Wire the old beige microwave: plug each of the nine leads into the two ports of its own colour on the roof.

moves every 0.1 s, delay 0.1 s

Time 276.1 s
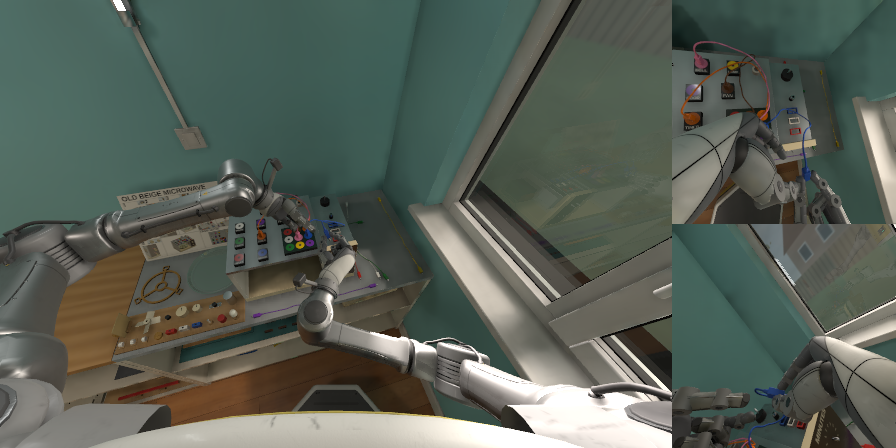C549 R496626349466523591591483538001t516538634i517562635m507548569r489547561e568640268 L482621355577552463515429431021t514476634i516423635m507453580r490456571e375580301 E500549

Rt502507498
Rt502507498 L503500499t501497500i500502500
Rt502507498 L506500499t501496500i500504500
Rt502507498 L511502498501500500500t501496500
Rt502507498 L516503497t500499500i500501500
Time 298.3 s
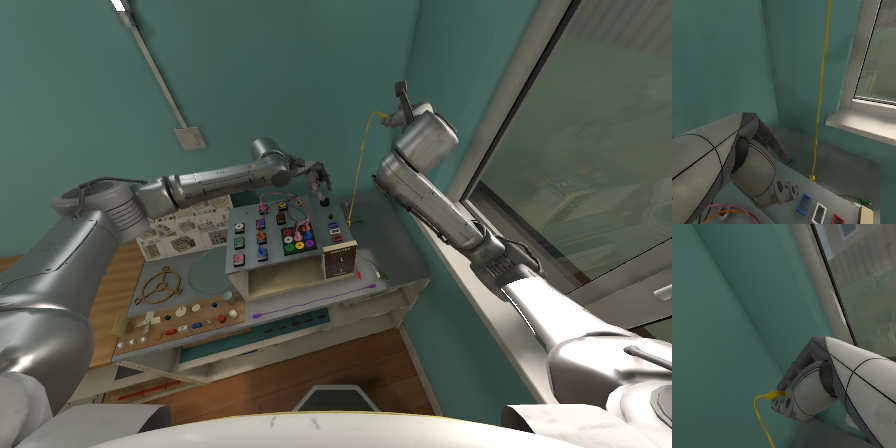C549 R532555390451542576580488558002t516536634i518560635m507549569r489546561e590602312 L494625397544588479457500410022t514476634i516423635m507453580r489456571e398573321 E500549

R481451488504490499500t504508498e494473520 L519516514501504500500
R486461490503492499500t504508498e494478516 L519514514501504500500
R491473492502495500500t504508498e497484511 L519513513500504500500
R495485495502497500500t504508498e499493505 L515511509500503500500
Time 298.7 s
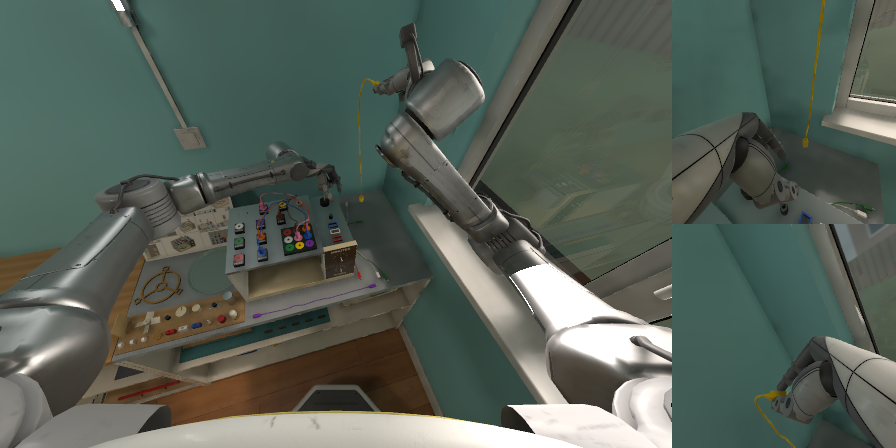C549 R526539386443540572573485567002t516536634i518560635m507549569r489546561e588592319 L502632403543587476451500413022t514476634i516423635m507453580r489456571e411575325 E500549

Rt504508498 L510507506
Rt504508498 L505503502
Rt504508498 L501499499501500500500
Rt504508498 L499499498
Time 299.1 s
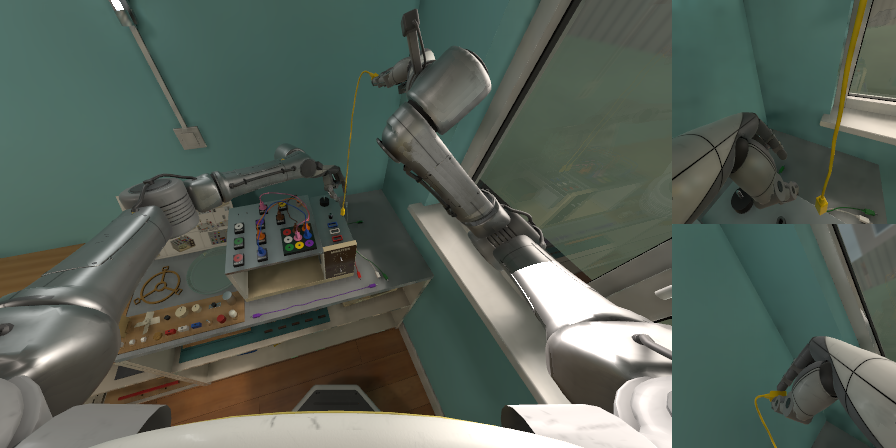C549 R525537386442539572572484567002t516536634i518560635m507549569r489546561e587591319 L505634405542587476450500413022t514476634i516423635m507453580r489456571e415576326 E500549

Rt504508498 L499499498
Rt504508498
Rt504508498
Rt504508498
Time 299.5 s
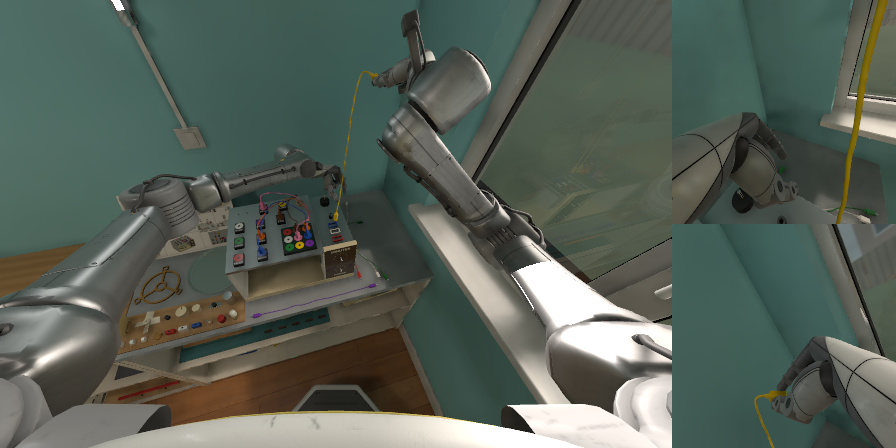C549 R525537386442539572572484567002t516536634i518560635m507549569r489546561e588591319 L505634405542587476450500413022t514476634i516423635m507453580r489456571e415576326 E500549

Rt504508498 L499498499
Rt504508498
Rt504508498 L499498498
Rt504508498
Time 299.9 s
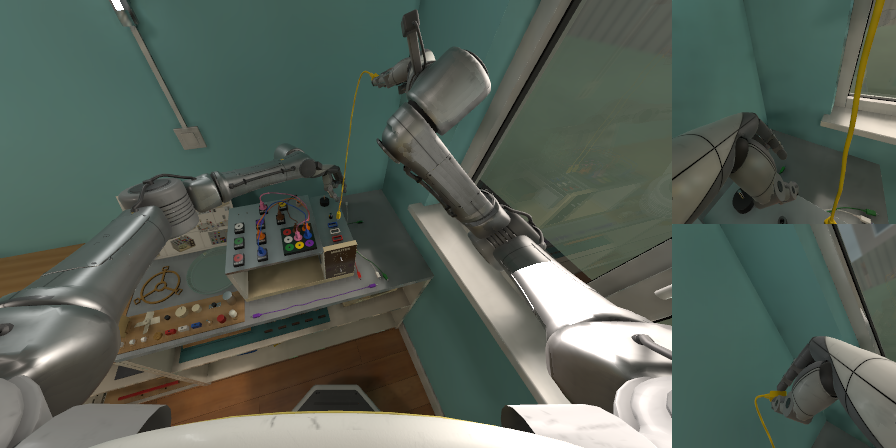C549 R525537386442539572572484567002t516536634i518560635m507549569r489546561e588592319 L504634405542587476450500413022t514476634i516423635m507453580r489456571e415576326 E500549

Rt504508498
Rt504508498
Rt504508498
Rt503508498
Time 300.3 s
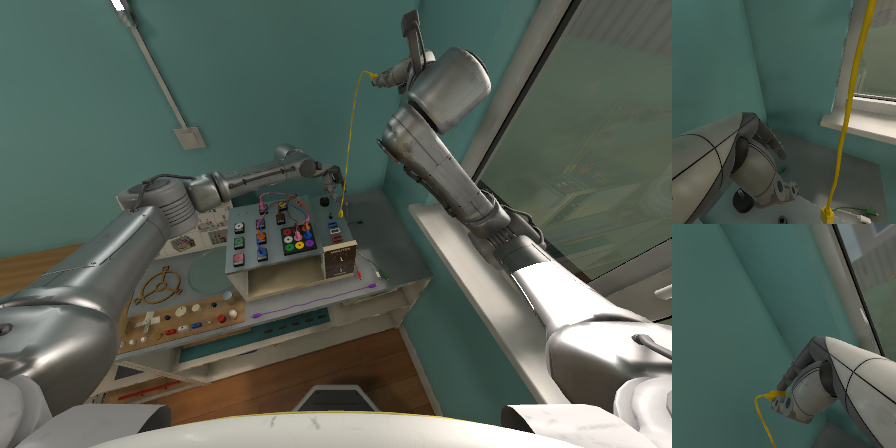C549 R525537386442539572572484567002t516536634i518560635m507549569r489546561e588592319 L504634405542587476450500413022t514476634i516423635m507453580r489456571e415576326 E500549

Rt503508498
Rt503508498
Rt503508498
Rt503508498
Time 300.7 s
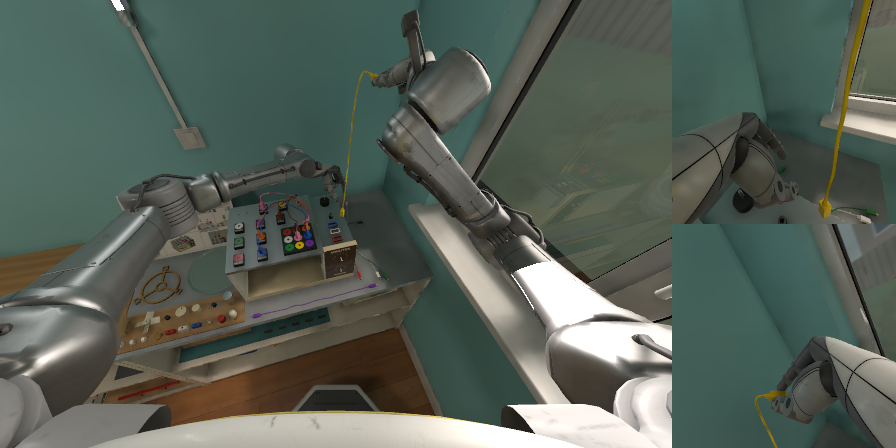C549 R525537386442539572572484567002t516536634i518560635m507549569r489546561e588592319 L504634405542587476450500413022t514476634i516423635m507453580r489456571e415576326 E500549

Rt503508498
Rt503508498
Rt503508498
Rt503508498
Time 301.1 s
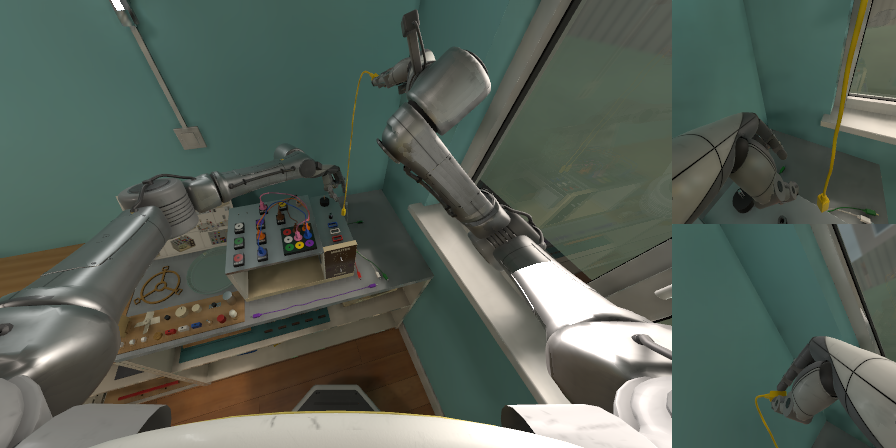C549 R525537386442539572572484567002t516536634i518560635m507549569r489546561e588592319 L504634405542587476450500413022t514476634i516423635m507453580r489456571e415576326 E500549

Rt503508498
Rt503508498
Rt503508498
Rt503508498
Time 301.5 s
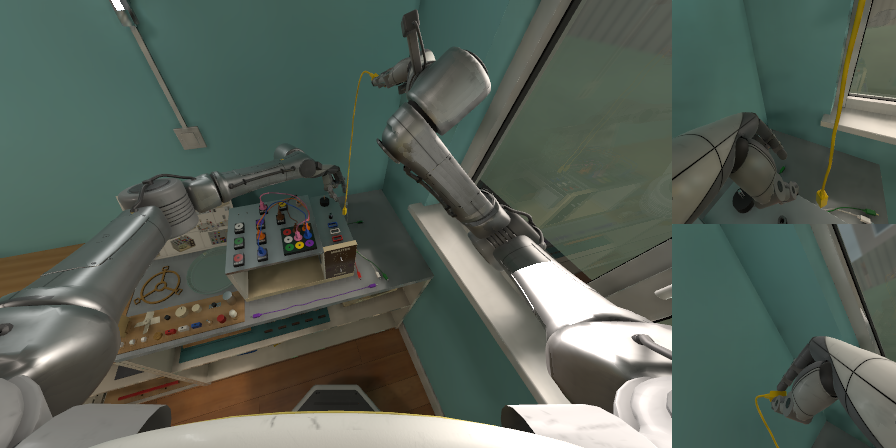C549 R525537386442539572572484567002t516536634i518560635m507549569r489546561e588592319 L504634405542587476450500413022t514476634i516423635m507453580r489456571e415576326 E500549

Rt503508498
Rt503508498
Rt503508498
Rt503508498
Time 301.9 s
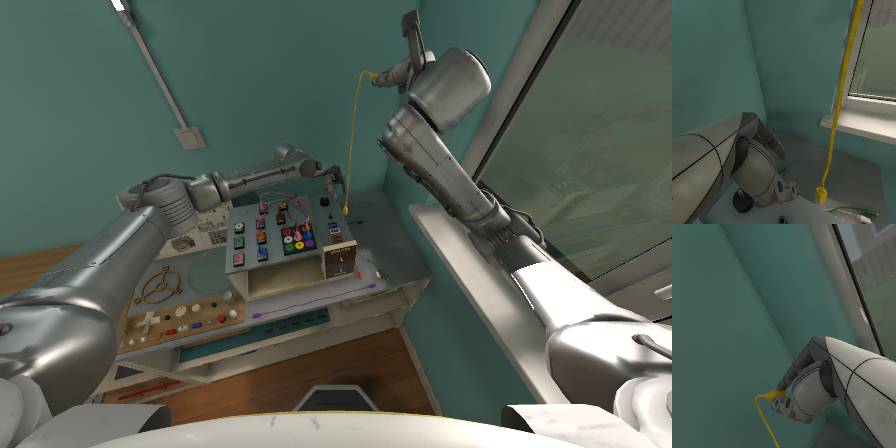C549 R525537386442539572572484567002t516536634i518560635m507549569r489546561e588592319 L504634405542587476450500413022t514476634i516423635m507453580r489456571e415576326 E500549

Rt503508498
Rt503508498
Rt503508498
Rt503508498
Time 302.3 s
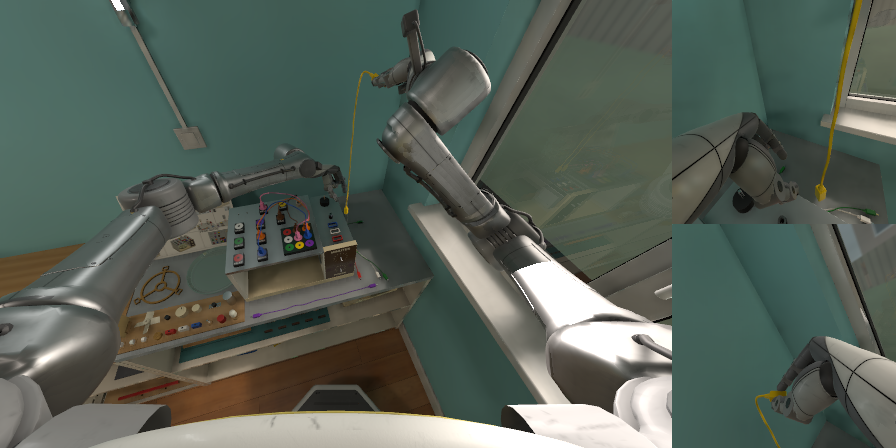C549 R525537386442539572572484567002t516536634i518560635m507549569r489546561e588592319 L504634405542587476450500413022t514476634i516423635m507453580r489456571e415576326 E500549

Rt503508498
Rt503508498
Rt503508498
Rt503508498
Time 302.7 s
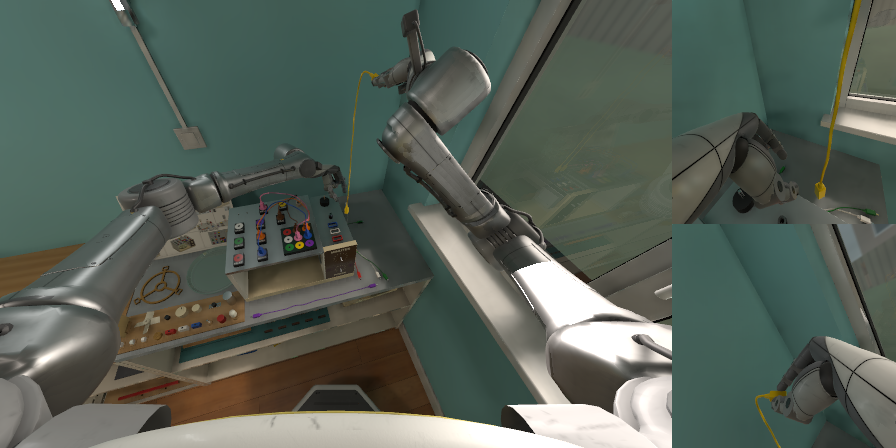C549 R525537386442539572572484567002t516536634i518560635m507549569r489546561e588592319 L504634405542587476450500413022t514476634i516423635m507453580r489456571e415576326 E500549

Rt503508498
Rt503508498
Rt503508498
Rt503508498
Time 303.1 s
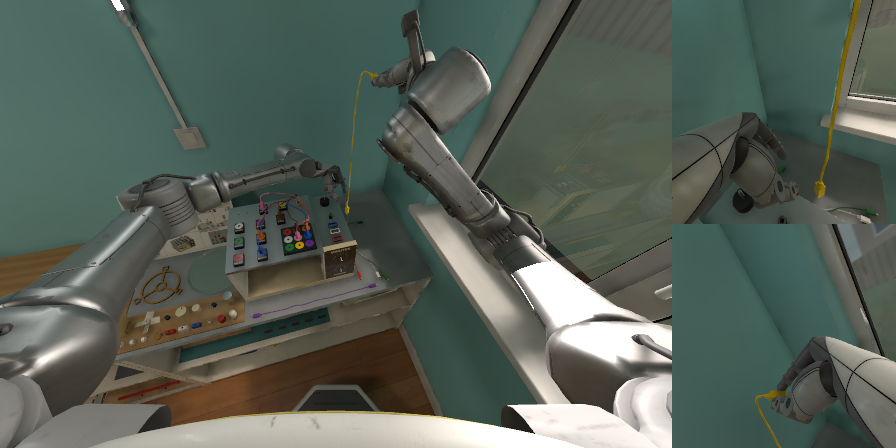C549 R525537386442539572572484567002t516536634i518560635m507549569r489546561e588592319 L504634405542587476450500413022t514476634i516423635m507453580r489456571e415576326 E500549

Rt503508498
Rt503508498
Rt503508498
Rt503508498
Rt503508498 L500499498t500499500
Rt503508498 L501501495t501497500i500503500
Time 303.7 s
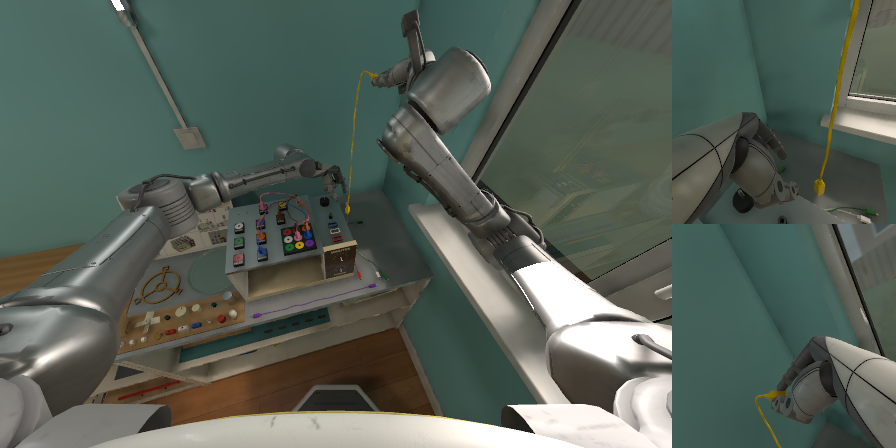C549 R525537386442539572572484567002t516536634i518560635m507549569r489546561e588592319 L504634405542587476450500413022t514476634i516423635m507453580r489456571e415576326 E500549

Rt503508498 L503504491499499500500t501493499i501506499r500500499
Rt503508498 L505508485499498501500t500499500i500499500r500501500
Rt503508498 L508512479499498501500t499500500i499500500r500501500
Rt503508498 L510512478499498500500t501491498i501509498m500500499r500500499
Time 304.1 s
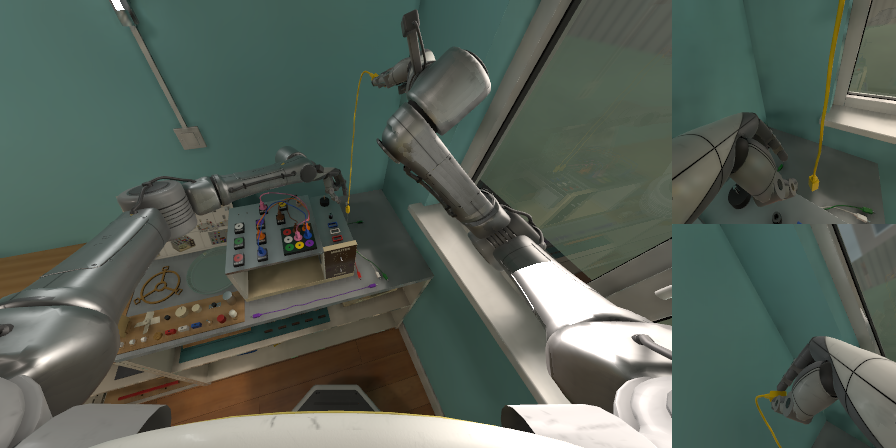C549 R525537386442539572572484567002t516536634i518560635m507549569r489546561e588592319 L506637401542587476452499412017t515472634i517425635m507453580r489457571e413578325 E500549

Rt503508498 L511509481499498500500t500501500i500501500m500500501r500499500
Rt503508498 L510504487t500494499i500505499m500501500r500499500
Rt503508498 L508502491t499505501i499496501m500500501r500500501
Rt503508498
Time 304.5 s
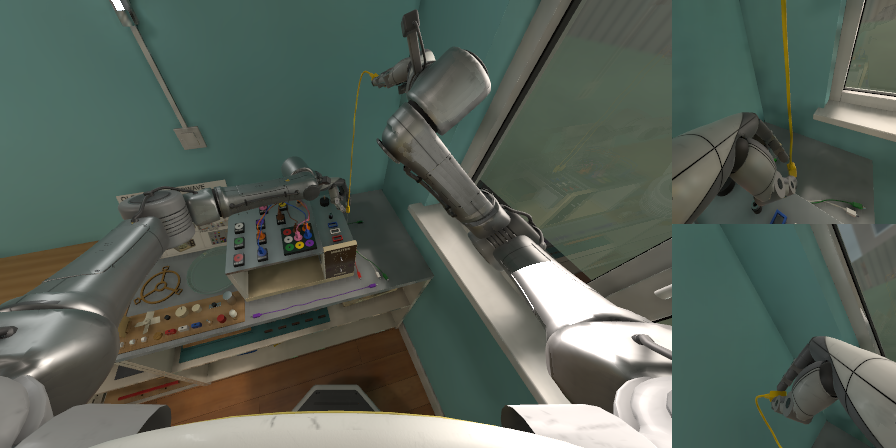C549 R525537386442539572572484567002t516536634i518560635m507549569r489546561e588592319 L510641395542587476454498411011t515469633i517429634m507453580r489456571e413582324 E500549

Rt503508498 L501499498
Rt503508498
R499499498t503508498
Rt503508498 Lt500499500i500499500
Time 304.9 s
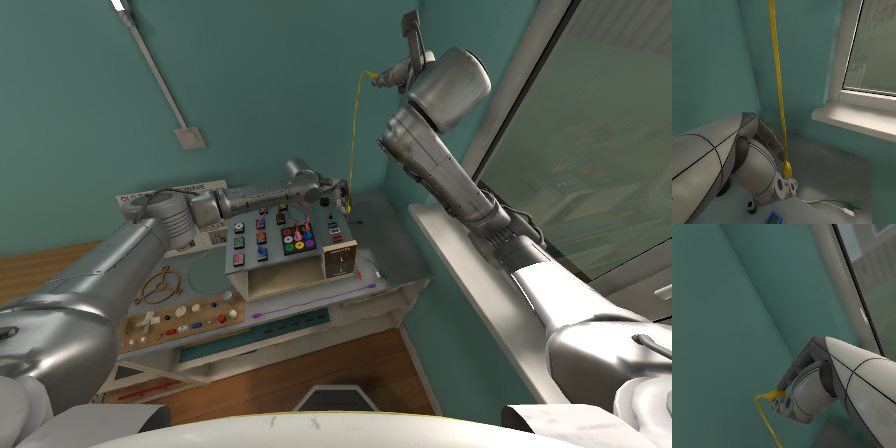C549 R525537386442539572572484567002t516536634i518560635m507549569r489546561e588592319 L511641394542587476454498411016t515472634i516427635m507453580r489457571e413582324 E500549

Rt503508498 L501498499500500498500t501496500i500503500
Rt503508498 L502498500501500496500t501495500
Rt503508498
Rt503508498 L500499499t501497500i500504500
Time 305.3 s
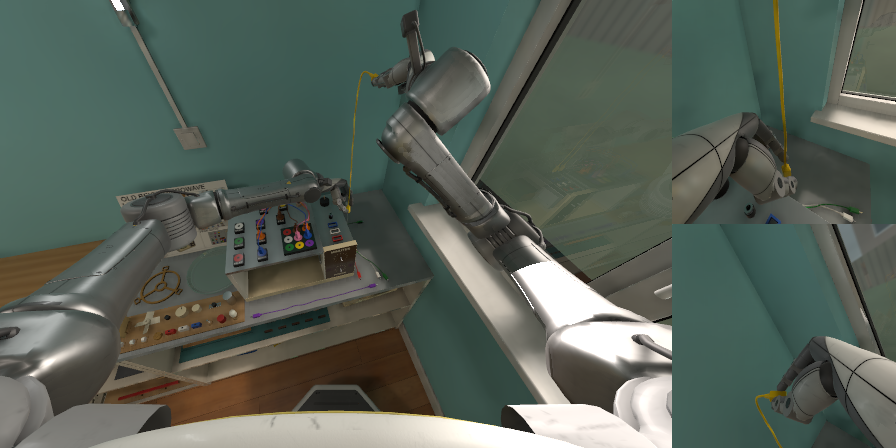C549 R525537386442539572572484567002t516536634i518560635m507549569r489546561e588592319 L511640395545586476453500411011t516468634i517429635m507453580r489457571e413583323 E500549

Rt503508498 L500499499500500499500t501497500
Rt503508498 L500499498i500504500
Rt503508498 Lt500497500i500504500
Rt503508498 Lt500497500i500504500
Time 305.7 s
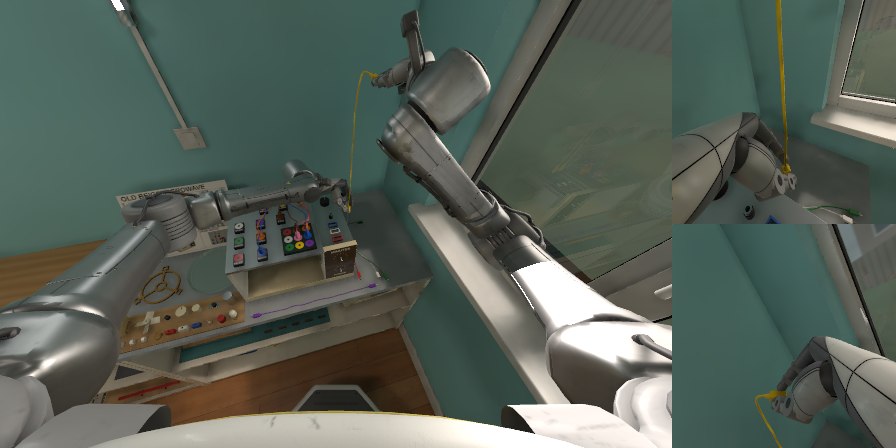C549 R525537386442539572572484567002t516536634i518560635m507549569r489546561e588592319 L511640395546585476453500411005t516465634i517433635m507453580r489457571e413583323 E500549

Rt503508498 Lt500497500i500504500
Rt503508498 Lt500497500i500504500
Rt503508498 Lt501497500i501504500
Rt503508498 Lt500498499i500502499
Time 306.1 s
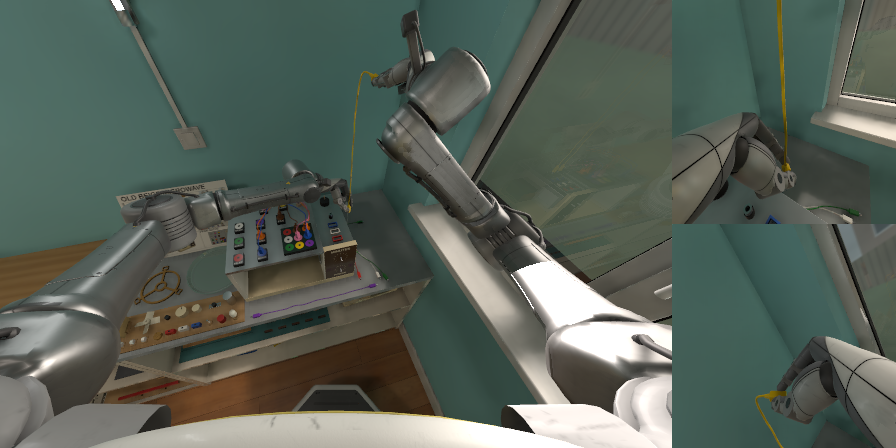C549 R525537386442539572572484567002t516536634i518560635m507549569r489546561e588592319 L511640395546585476453500411002t516463634i517437636m507453580r489457571e413583323 E500549

Rt503508498 Lt501487496i502513495m500500498r500500498
Rt503508498 Lt502476490i504524489m500500496r500500497
Rt503508498 Lt503471487i505528486r500500497
Lt503472487m500500497r500500497
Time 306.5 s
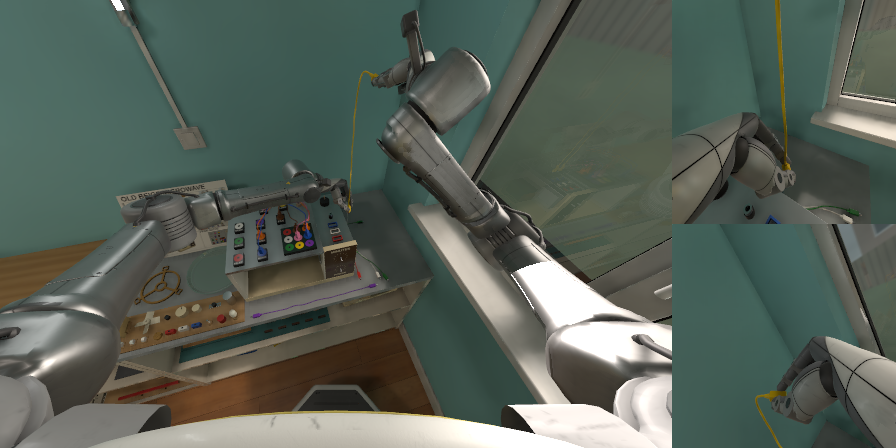C549 R525537386442539572572484567002t516536634i518560635m507549569r489546561e588592319 L511640395546585476453500411000t517460633i521438635m507453577r489457569e413583323 E500549

Lt503473488i502528486m500500497r500500497
Lt503473488m500500497r500500497
Lt503473488m500500497r500500497
R499504495 L497497497t503472488m500500497r500499497e499496501
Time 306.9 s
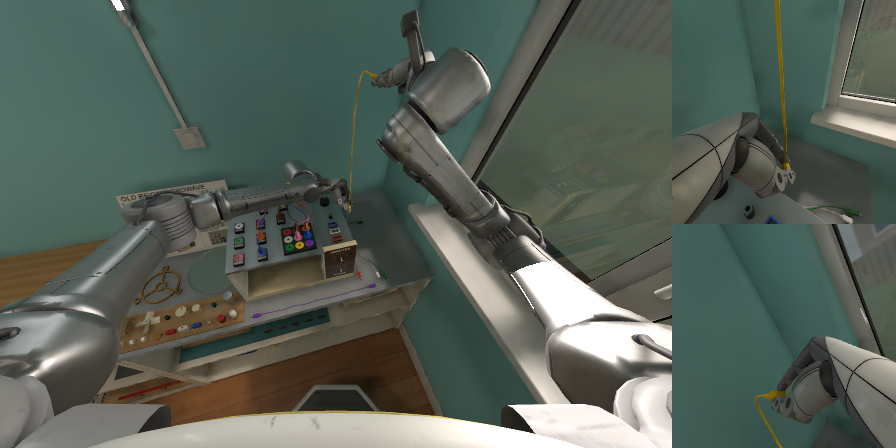C549 R525537386442539572572484567002t516536634i518560635m507549569r489546561e588592319 L511640395546585476453500411000t517460633i517439635m507453574r489457565e413583323 E500549

R498510491500501501500 L494494494t503472488m500500497r500499497e494494500
R497521484500502502500 L488489490t503472488m500500497r500499497
R494531477500503503500 L483485485t503472488m500500497r500499498
R493539472501504504500t503509498i502490497e496535477 L478482483500501501500t503472488m500499497r500499498
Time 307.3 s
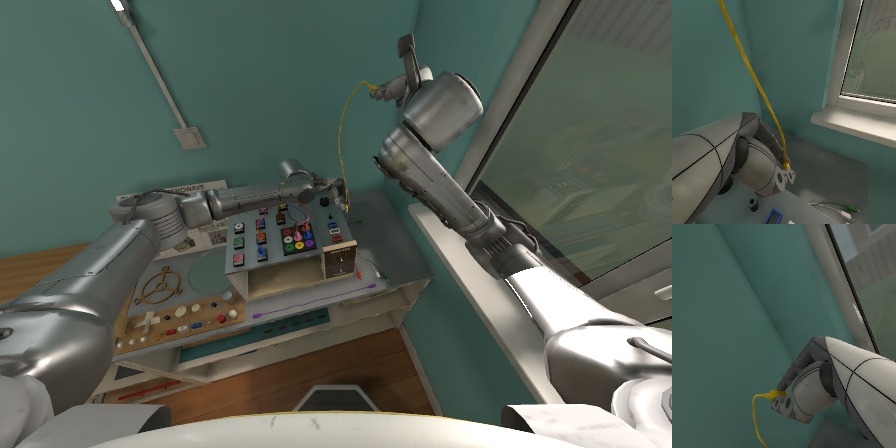C549 R524546380443537573574486565002t516536634i518560635m507549569r489546561e586600314 L507637391546586477454501411000t517460633i517439635m507452570r489455562e406581321 E500549

R492542471501505505500t503511497i502489496e497536473 L476481482t503472488r500499499
R493544470500504505500t503513496i502487495m500500499r500501499e497536470 L476481481500501501500t503472488r500498499
R493544470500504504500t503515495i502485494e496536468 L476482481t503472488
R493544470500504504500t503517495i502484494e496535466 L476484481500502500500t503472488
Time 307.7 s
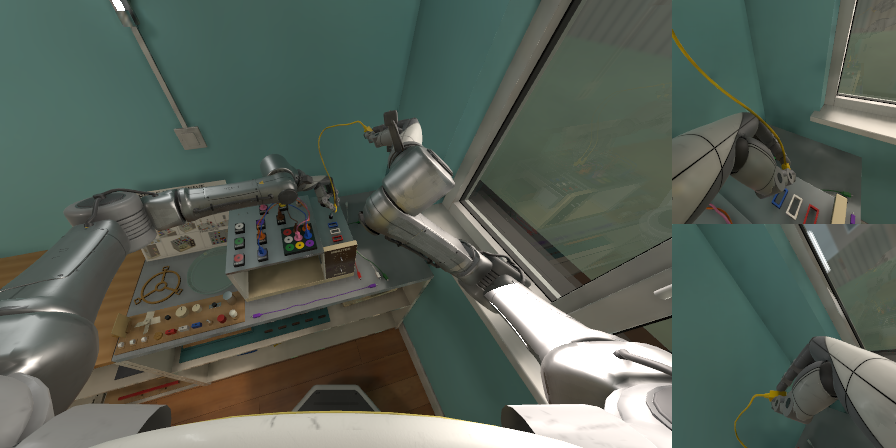C549 R522564369446533577579490560002t516536634i518559635m507549568r489547560e585615302 L497629384545586477453501412000t517460634i517439635m507451568r489453560e393576317 E500549

R493544470500504505500t504518494i503483493e497533463 L476488482t503472488
R493544470500504505500e499530461 L476494482500501501500t503472488
R493545470500504504500t503517494e499528459 L476499481t503472488
R493545471500504504500e500525458 L476501481499501501500t503472488
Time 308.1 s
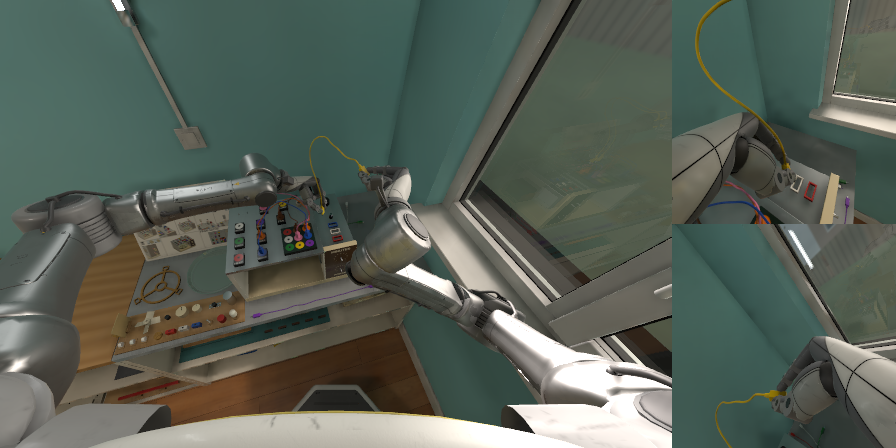C549 R519583357449529581584496555001t516536634i518559635m507549568r489547560e584629286 L486626377544587477452501412000t517460634i517439635m507451568r489453560e383573310 E500549

R493544472500504504500e500522459 L476503481t503472488
R491544478498504502500e498517466 L476503482500502500500t503472488i505527487
R487545485495502499500t503516495i503484494e495513475 L478503483t503472488
R483545493492501497500t503514496i503485495e491509484 L482502486500501501500t503472488
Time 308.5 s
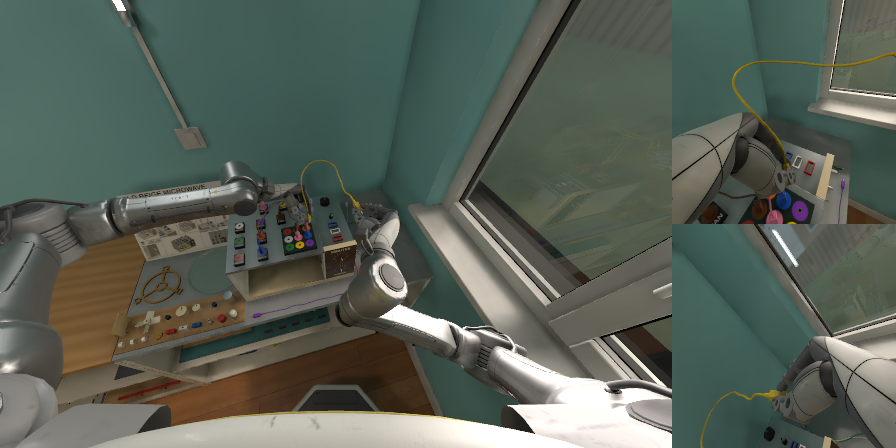C549 R515602348452530583586499550001t516536634i518559635m507549568r489547560e583636271 L476628370543587476450501413000t517460633i518438635m507451568r489453560e374571303 E500549

R481545499490500495500t502509498i501490497e487506491 L489502490t504472488
R481544502490500495500t503509498e485505495 L495501495t503472488
R481543502490500495500t503511497i501489496e485504498 Lt503473488
R485533501492500495500t503513496i502488495 Lt503472487i505529486
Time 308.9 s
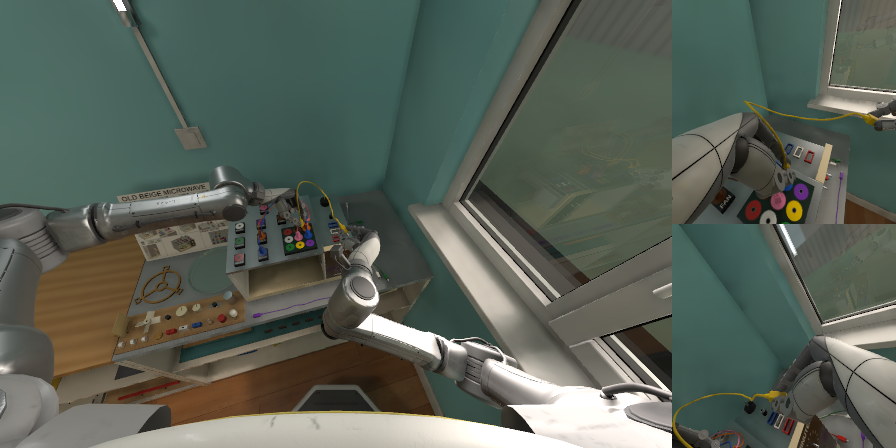C549 R506622348456544578587500550002t516535635i517559636m507549568r489547560e578639268 L472629368543587476450500413000t517460633i518438635m507451568r489453560e372570301 E500549

R490522500494499497500t503515496i502487495 Lt503472487
R496511499 Lt503472487
R500503499499500499500t503510497i502491497 Lt503472487
Rt502508498i501493497 Lt503472488
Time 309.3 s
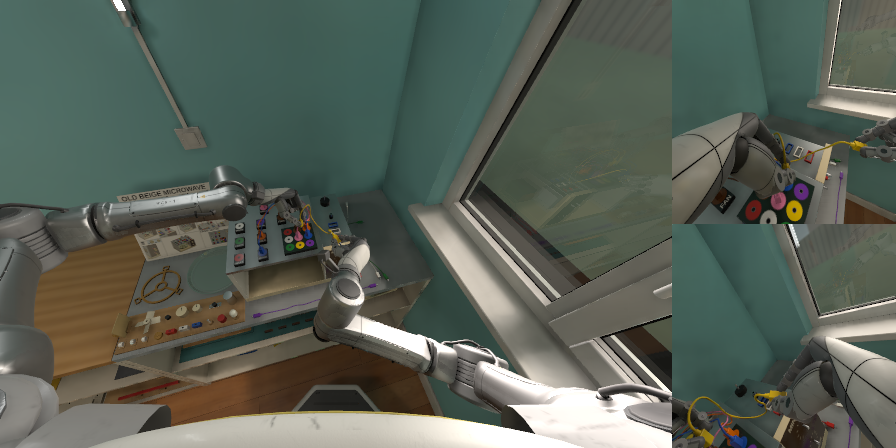C549 R503629348457550575587500550002t516536635i517559636m507549568r489547560e575640267 L472629368542587475450500413000t517460633i517438635m507452568r489453560e372570301 E500549

R501499499499500500500t502507498m500500501r500499501 Lt503472488
Rt503508498i501492497 Lt503472488
Rt502508498 Lt503472487
L501499498t503471487
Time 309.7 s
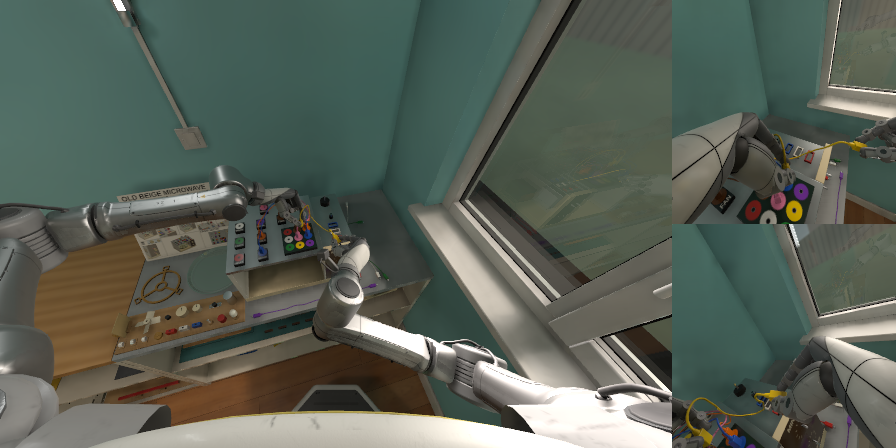C549 R503629348457550575587500550002t516536635i517559635m507549569r489546561e575640267 L472629368542587475450500413000t517460634i517439635m507452568r489453560e372570301 E500549

Lt503471487
L502499498t503471487
R502499499 Lt503471487
Lt503471487
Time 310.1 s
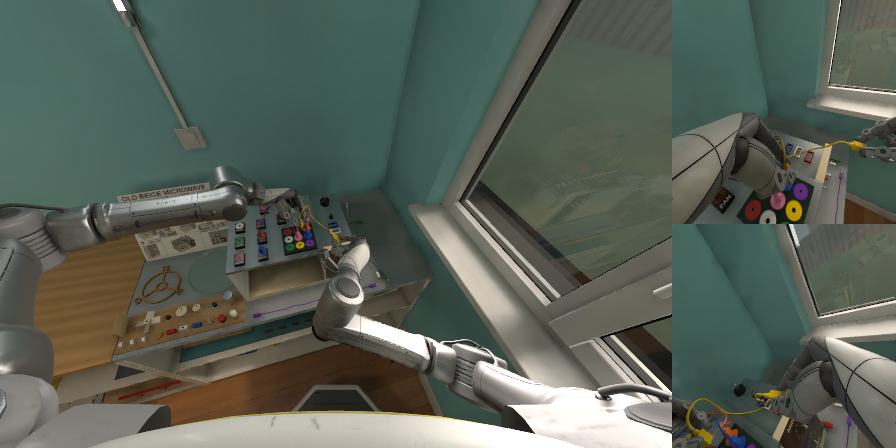C549 R503629348457550575587500550002t516536635i517559635m507549569r489546561e575640267 L472629368542587475450500413000t517460634i517438635m507452568r489453560e372570301 E500549

Lt503471487
Lt503471487
Lt503471487
Lt503471487
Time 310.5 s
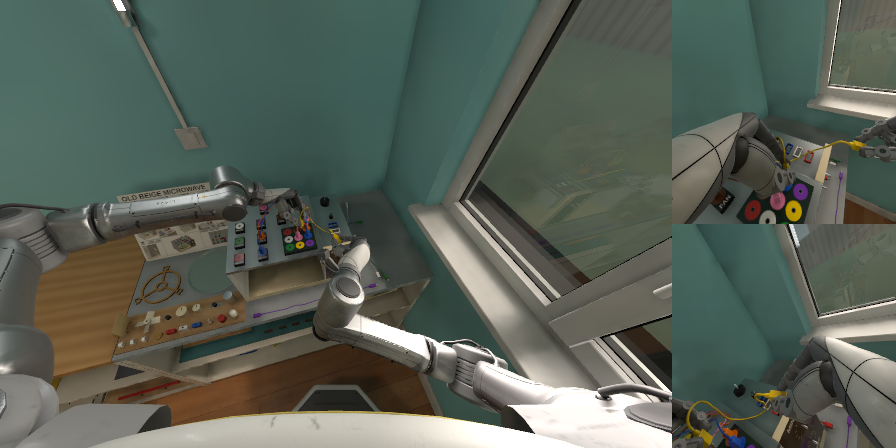C549 R503629348457550575587500550002t516536635i517559635m507549569r489546561e575640267 L472629368542587475450500413000t517460634i517438635m507452568r489453560e372570301 E500549

Lt503471487
L501500498t503471487
L499503495501500500500t503471487
L497508492502500500500t503471487
L495514489503500499500t503471487
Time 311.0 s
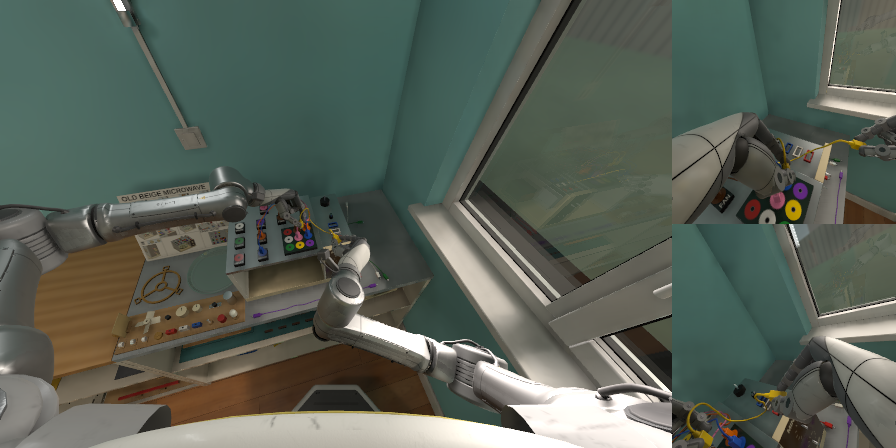C549 R503629348457550575587500550002t516536635i517559635m507549569r489546561e575640267 L472630366542587476450501413000t517460634i517438635m507452568r489453560e371571299 E500549

L494521487503500499500t503471487
L496525490t503471487
L499525494501500500500t503471487
L501521497501500500500t503471487
